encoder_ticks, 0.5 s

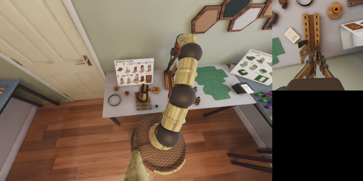R joints 32 45 17 54 0 64 168, 686 -408 207, 0 0 -100, 34 94 0, 6. Torso joints 271. Base. Camera 45 168 946, 48 -13 -87, -26 -97 0
2412,2555,2243,2660,2048,2778,3956,6,271,0,0,2048

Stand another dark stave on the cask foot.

2374,2399,2291,2804,2047,2744,3730,0,271,0,0,2048
